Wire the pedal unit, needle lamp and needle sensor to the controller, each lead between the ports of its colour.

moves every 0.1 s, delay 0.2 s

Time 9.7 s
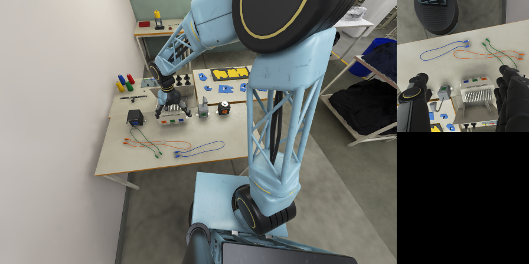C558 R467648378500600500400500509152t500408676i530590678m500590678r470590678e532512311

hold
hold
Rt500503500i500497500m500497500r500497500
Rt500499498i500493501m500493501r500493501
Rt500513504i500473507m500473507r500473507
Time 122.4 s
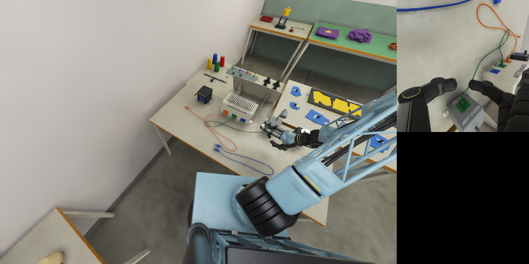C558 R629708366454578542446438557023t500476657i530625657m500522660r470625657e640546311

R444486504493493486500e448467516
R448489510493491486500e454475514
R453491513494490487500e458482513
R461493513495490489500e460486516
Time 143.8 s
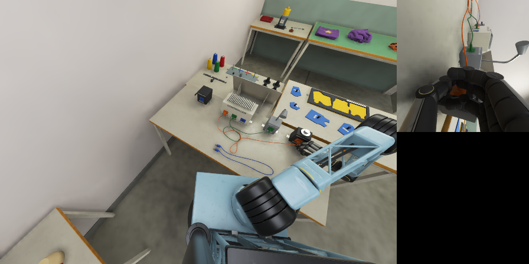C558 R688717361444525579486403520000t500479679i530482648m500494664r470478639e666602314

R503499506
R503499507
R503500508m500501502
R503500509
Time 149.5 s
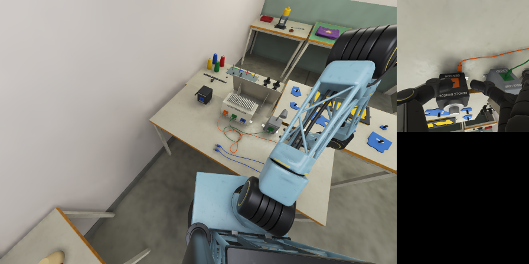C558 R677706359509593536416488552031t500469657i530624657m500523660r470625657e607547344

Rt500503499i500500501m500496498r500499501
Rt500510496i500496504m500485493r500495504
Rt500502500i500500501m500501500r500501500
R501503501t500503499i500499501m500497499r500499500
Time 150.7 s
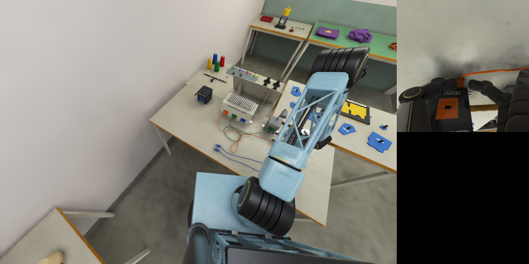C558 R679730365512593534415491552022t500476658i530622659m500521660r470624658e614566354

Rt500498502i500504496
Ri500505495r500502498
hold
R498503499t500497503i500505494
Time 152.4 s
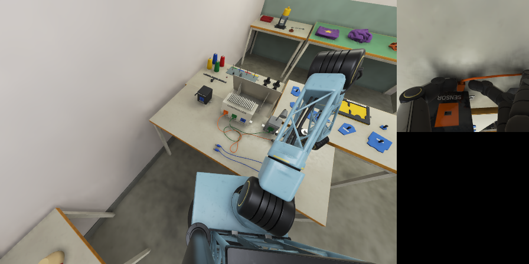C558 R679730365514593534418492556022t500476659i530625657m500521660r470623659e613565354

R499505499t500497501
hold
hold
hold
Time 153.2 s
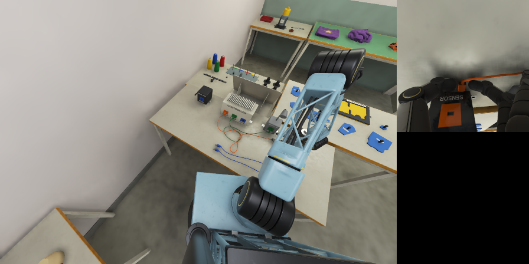C558 R680730365514593535421489560023t500475658i530625657m500521660r470623659e615565353

R498503499
R498505499t500499501
R499505499t500500501
R498505499
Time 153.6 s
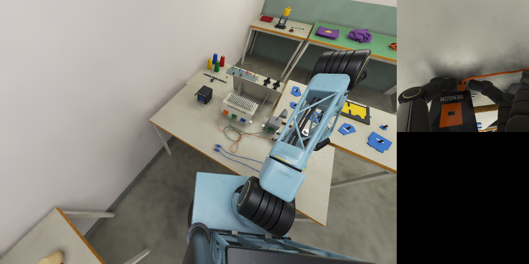C558 R680730365513593535421488560023t500475658i530625657m500521660r470623659e616565353

R498505499501500501500
hold
hold
Rt500500501m500498500r500502498
Rt500504501m500495500
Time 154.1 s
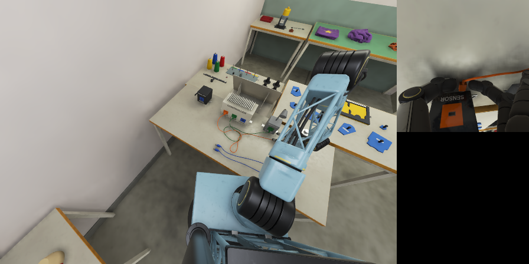C558 R680730365513592536421488560022t500476658i530625657m500521660r470623659e616565353

Rm500495500
Rt500504501m500495500
Rm500495500
R498503501t500502501m500495500
Rt500502501m500495500
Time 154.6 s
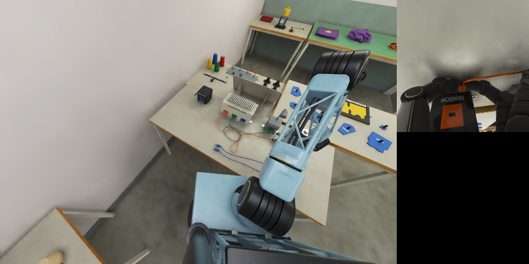C558 R680730364513593536421488560014t500479657i530625657m500517660r470622659e616566353

Rt500503501m500495500
Rt500503501m500495500
Rt500503501m500495499
Rt500503502m500495500
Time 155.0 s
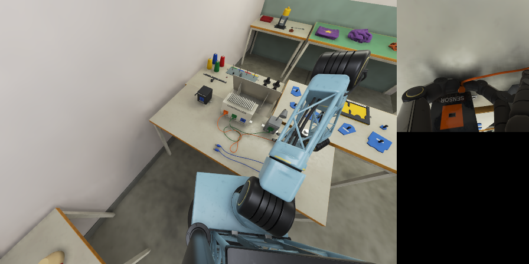C558 R679731364513593536421488560006t500482657i530625657m500511660r470622659e616566353

Rt500500502m500495500
Rt500501500i500499501m500496498r500502498
Rt500504499i500495504m500492495r500499501
Rt500506497i500493506m500489493r500494505
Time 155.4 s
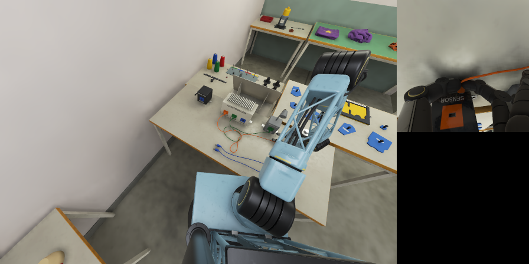C558 R679731364513592536421488560000t500484657i530625657m500508661r470622659e616566353

Ri500493506r500491507
Ri500492506r500491507
Ri500492506r500492506
Ri500492506r500493505
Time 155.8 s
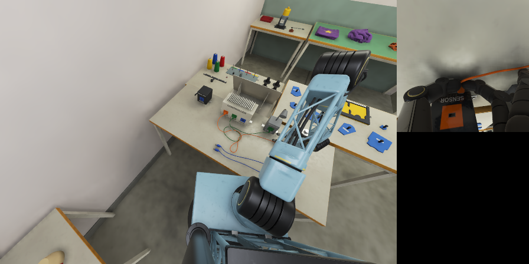C558 R679731364513592536421488560000t500484657i530618663m500508661r470615665e616566353

Ri500492505r500496503
R498500500t500511495m500482488r500500499
R498495498t500516491i500494504m500474480
R498489495t500517490i500492505m500473479r500500499
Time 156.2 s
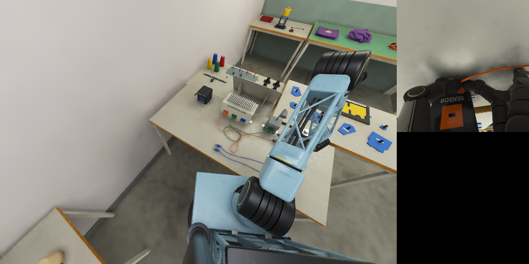C558 R679731364512592536421487560000t500484657i530613666m500508661r470609670e616566353

R499484491500499499500t500515491i500492505m500473479r500502499
R501482488500497500500t500512494i500493504m500478484r500503498
R504483485500496500500t500509496i500493504m500482488r500502498
R508486485500496500500t500507497m500484490
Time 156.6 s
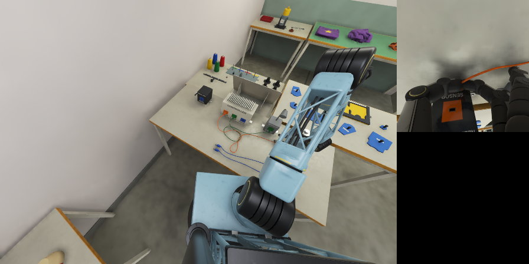C558 R678726362512592536420487559000t500487656i530604672m500506661r470605672e615560350

R509490487500496500500i500496502m500485491r500502498
R508494491r500505497
Ri500499500
Ri500499500m500485490
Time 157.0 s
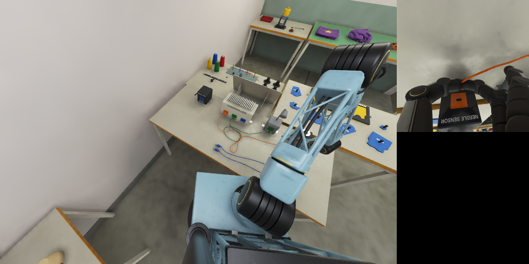C558 R681720356510592537417487554000t500487657i530598675m500506662r470601675e617557346

Ri500499500
R500500500i500498501
R501499501501500499500r500502499
R503497506506501498500
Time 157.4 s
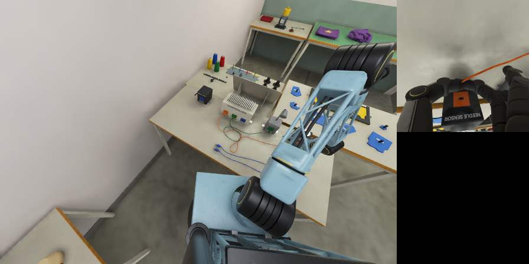C558 R682720355510592537417487554000t500487657i530596676m500506662r470606671e618557346

R505496510509502497500i500499500
R507496511508502497500t500508496
R506498511
R504499507502500499500
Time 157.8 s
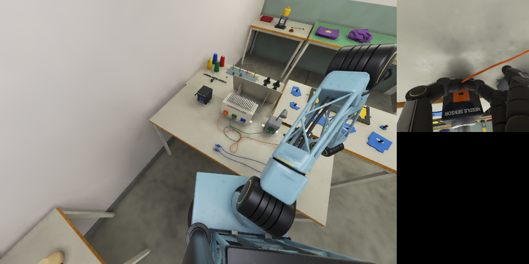C558 R684719359514589544418485555000t500487657i530595677m500506662r470608671e619557345

hold
hold
hold
hold
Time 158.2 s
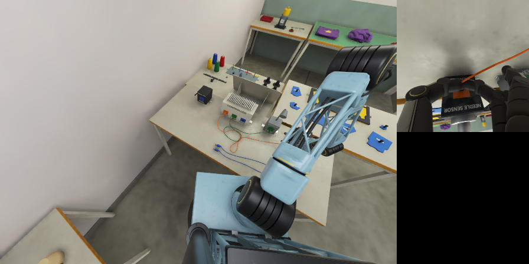C558 R685719361515587547418485555000t500487657i530594676m500506662r470608670e619558345

hold
hold
hold
hold
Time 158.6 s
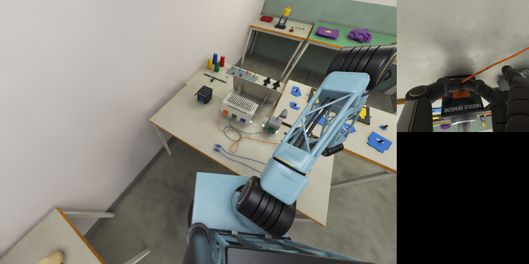C558 R685719361515587547418485555000t500487657i530594676m500506662r470608670e620558345

hold
R500500501
R500500502
R501500503
R502500503
R502500503m500483489
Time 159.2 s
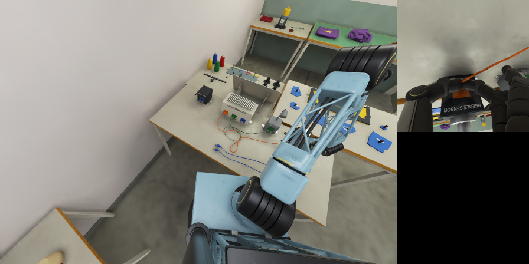C558 R685719361515587547418485555000t500487657i530594676m500506662r470608670e619558345

R502500504t500510495m500481487
R502500504t500512493m500478484
R502500504t500513492m500476482
R502500503t500515491m500474480
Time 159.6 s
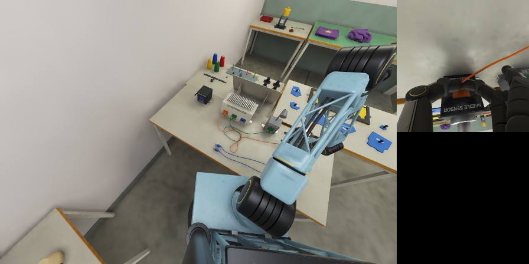C558 R686719362515587547418485555000t500487657i530594676m500506662r470608670e620558345

Rt500516490m500472478
R501500503
hold
hold
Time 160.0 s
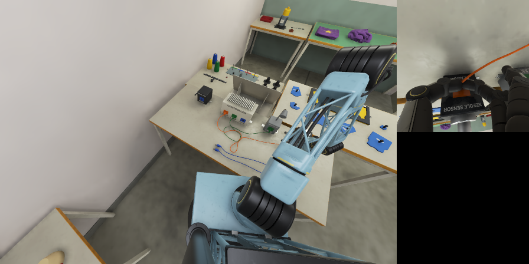C558 R686719362515587547418485555000t500487657i530594676m500506661r470608670e620558345

hold
hold
R502500504
hold
R502500505
R503500506
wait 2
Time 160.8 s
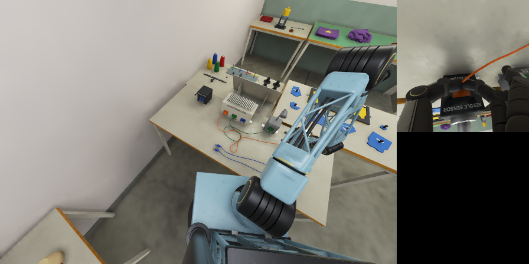C558 R686719363515587547418485555000t500487657i530594676m500506661r470608670e620558345

Rm500472478
hold
Rt500516490
hold
R502500505
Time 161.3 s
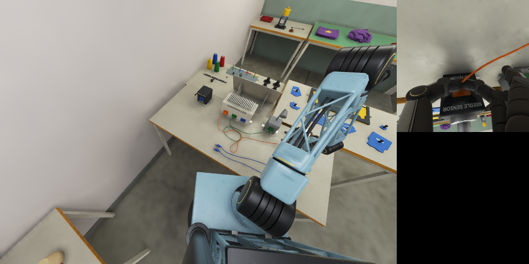C558 R686718363515587547418485555000t500488657i530594676m500506661r470608670e620558345

R503500506
hold
R502500505
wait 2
R503501506
hold
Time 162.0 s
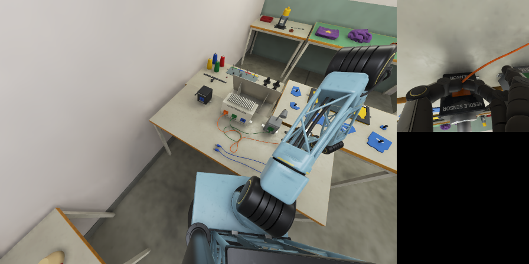C558 R687718364515587546418485555000t500488657i530594676m500506661r470608670e620558346

R504501507
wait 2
R504501508
R505501508
R505500509
R505501509
hold
R505501509
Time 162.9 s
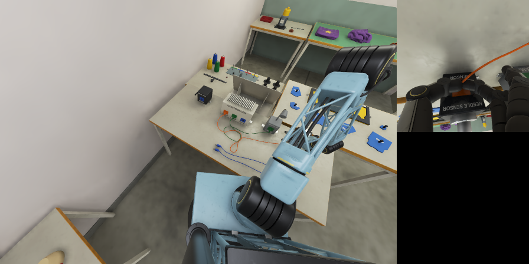C558 R687718364515587546418485555000t500488656i530594676m500506661r470608670e620558346

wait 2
R503501506
R502501504
R501501502
R499501500
R499501499
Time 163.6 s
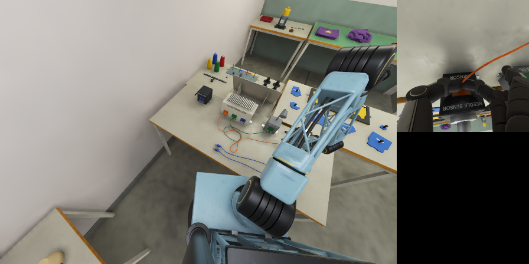C558 R687718364515587546418485555000t500488657i530594676m500506661r470608670e620558345

R499501499
hold
Rt500515491i500499500m500473480
Rt500512493i500497501m500478484r500498501
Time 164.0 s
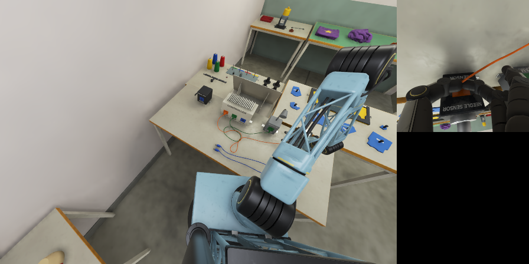C558 R686719363515587547418485555000t500488657i530594676m500506661r470608670e620558345

Rt500508496i500495502m500483489r500497502
Rt500507496i500497501m500485490r500498501
Rt500502498i500507497m500493493r500504497
Rt500492501i500521489m500509497r500508494
Rt500485501i500530482m500519498r500517487
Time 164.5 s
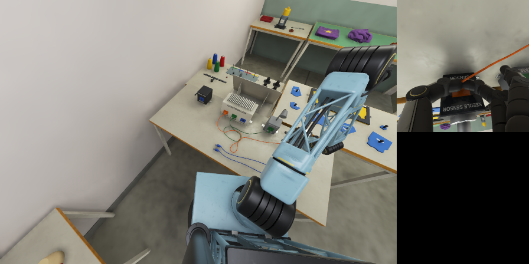C558 R686719363515587547418485555000t500487657i530591678m500506662r470606672e620558345

Rt500484502i500524484m500521499r500516487
Rt500489501i500516488m500515501
Rt500495500m500506501
hold
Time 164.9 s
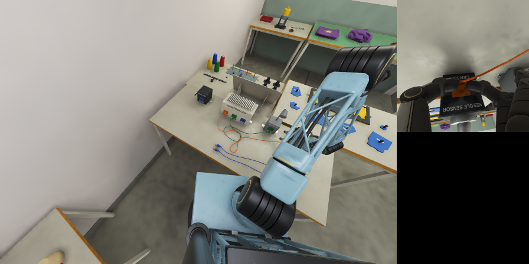C558 R686719363515587547418485555021t500476658i530617663m500521659r470619661e620558345

hold
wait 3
R500499500
R500496500e498497502
R500491500e498492502
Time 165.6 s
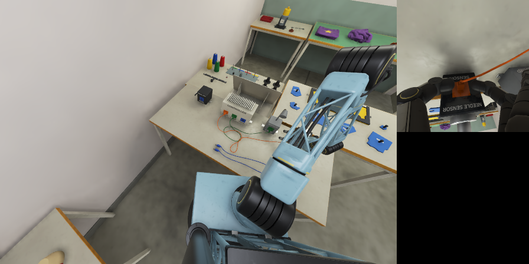C558 R686719363515587547418485555032t500471658i530624657m500527660r470625657e620558345

R499487500e499487502
R500483499e500483501
R500479500e500479500
R500475500e499476498
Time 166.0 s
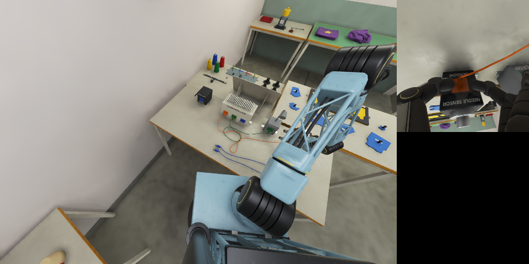C558 R686718363515587547418485554032t500471658i530624657m500527660r470625657e619558346

R500475500e499475498
R500476499e499477499
R500478500e500478500
R500478500e500478500
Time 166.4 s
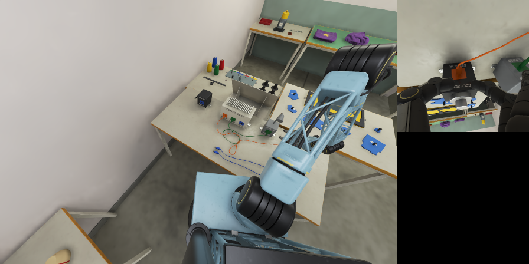C558 R686717363515587547418485554032t500471658i530624657m500527660r470625657e619556345

R500478500e500478500
R500479500e500479500
R500481500e501480500
R500480500e500480500
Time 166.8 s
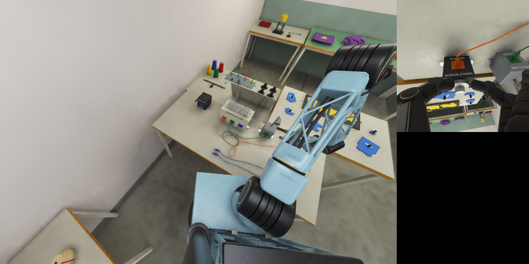C558 R686717363515587547418485555032t500471658i530624657m500527660r470625657e618557345

R500479500e500479500
R500478500e500478500
R500479500e500479500
R500480500e500480500
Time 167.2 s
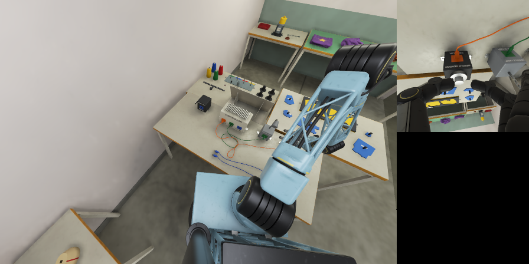C558 R686717363515587547418485555032t500471658i530624657m500527660r470625657e619556345

R500480500e500480500
R500480500e500480501
R500480500e500480501
R500479500e500478500
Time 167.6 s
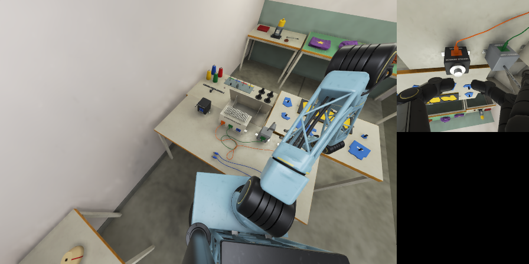C558 R686717363515587547418485555032t500471658i530624657m500527660r470625657e619556345

R500478500e500478499
R500479499e500479500
R500479499e500479500
R500480500e500479500
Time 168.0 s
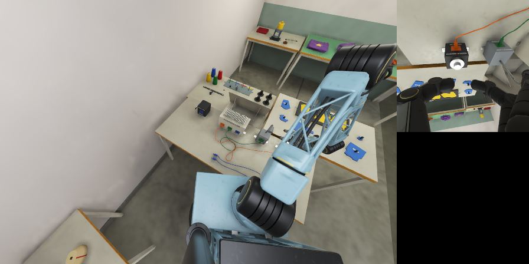C558 R686717363515587547418485555032t500471658i530624657m500527660r470625657e619556345

R500480500e500479500
R499480500e500480501
R500479500e500479501
R500478500e500478500
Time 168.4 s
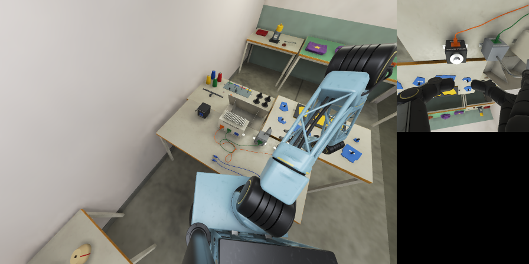C558 R686717363515587547418485555032t500471658i530624657m500527660r470625657e619557345

R500480500e500480500
R500484500e501483501
R500489500e502488502
R500493500e501492502
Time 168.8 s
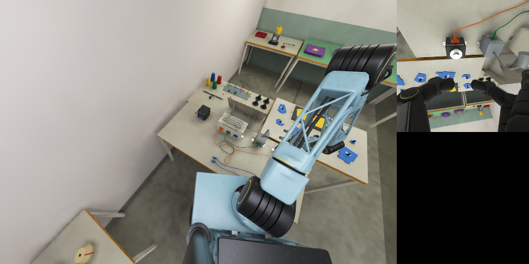C558 R686717363515587547418485555032t500471658i530624657m500527660r470625657e619558345

Re500497501
hold
hold
hold
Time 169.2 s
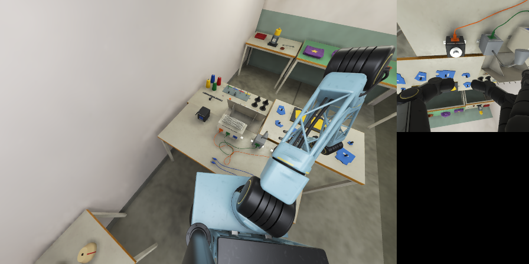C558 R686719363515587547418485555032t500471658i530624657m500527660r470625657e619559346

R500499500t500499508i500491508m500490504r500491508
Ri500477516r500478516
Rt500499507m500490504r500476516
Rt500499504i500479512m500489503r500477514
Ri500474512m500489503r500474512
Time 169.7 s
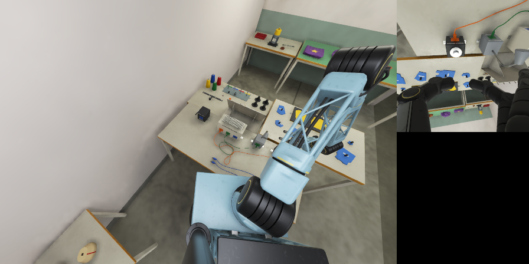C558 R686719363515587547418485555026t500470665i530611668m500519664r470612667e619559346

Rt500499502i500474510m500489502r500473510
Ri500473509m500488501r500473509
Ri500472506m500487498r500472506
Rt500499501i500472504m500489497r500472504
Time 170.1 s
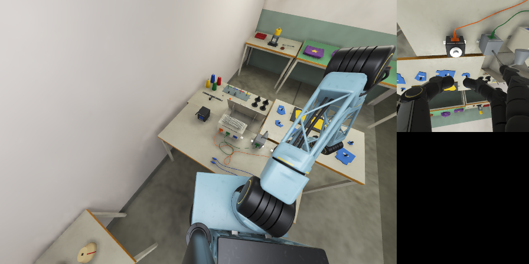C558 R686719363515587547418485555016t500468668i530582681m500507668r470580682e619559346

Rt500498502i500472502r500472502
Rt500495504i500472500r500472500
Rt500491505i500473498m500498500r500473498
R498500498500499500500i500473496r500473496
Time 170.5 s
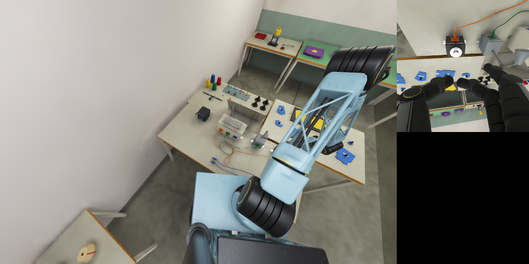C558 R686719363515587547418485555006t500466671i530548686m500496665r470548687e619559346

R487500489500496500500i500474494r500473494
R475501479500491500500i500474492r500474492
R463503474500486500500i500477491r500477491
R456505473500482499500i500483491r500483491
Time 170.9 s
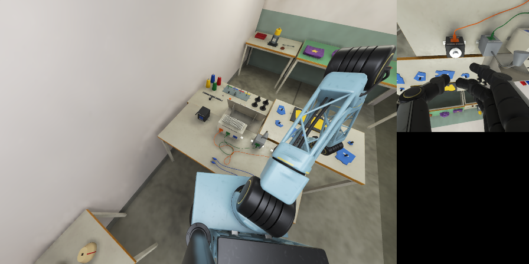C558 R684719361514587547416485553013t500458676i530520683m500494666r470519683e619559345

R451507478499479498500i500489492r500489492
R448509484498477498500i500493493r500492493
R446510491498476497500i500494493r500494493
R446511495498475496500i500494493r500494493
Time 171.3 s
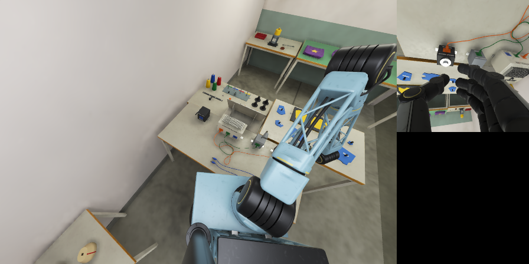C558 R666721351504587549406487531014t500457676i530496672m500494666r470495673e618558346

R447513499499473495500i500495493r500495493
R447514502499473495500i500495493r500495493
R448514504500473495500i500496493r500496493
R448514506501473495500i500496493r500496493e470515525
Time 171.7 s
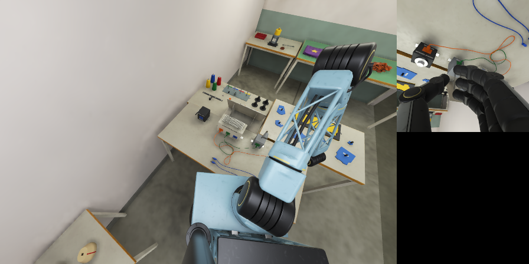C558 R644726348492589546400494495014t500457676i530489663m500494666r470487664e612561352

R448515508501474494500i500497492r500497493e466517526
R447516509502474494500i500497492r500497492e464517525
R448516510503475494500i500498493r500497492
R449517509504476494500r500498492
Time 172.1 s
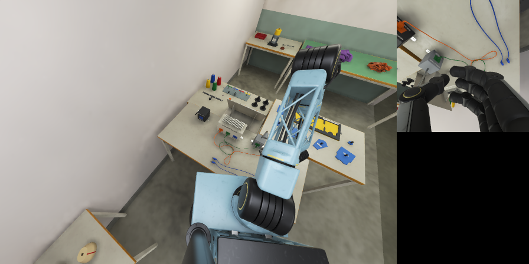C558 R619733351482590540412504453014t500457676i530483653m500494666r470482654e595569365

R448517509504478495500r500498492
R448518509505480495500r500498492
R448518508505483496500r500499494
R448519506505485496500
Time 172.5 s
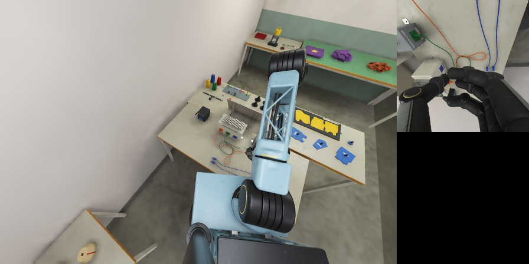C558 R599739355477590538431512429014t500457676i530482648m500494666r470479645e583575372

R448520504505491497500
R449522501505496497500
R449523499505500497500
R450525497505502497500
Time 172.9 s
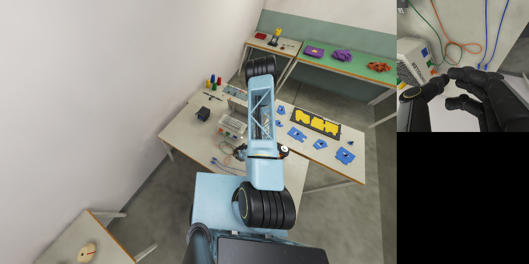C558 R575748358474588540449522417014t500457676i530482647m500494666r470478639e559589380

R452527494504502498500
R454530492503502498500
R458534489502502499500
R464537485e469547500
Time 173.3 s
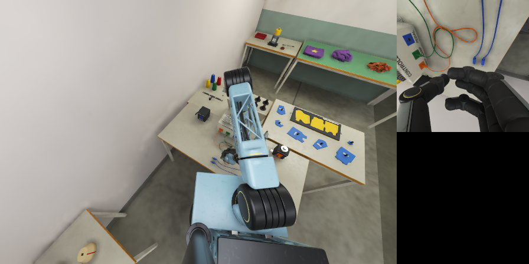C558 R554759356478587545449529419014t500457676i530482647m500494666r470478639e539605383

R474535485501500500500e480546499
R483530487
R492518492
hold
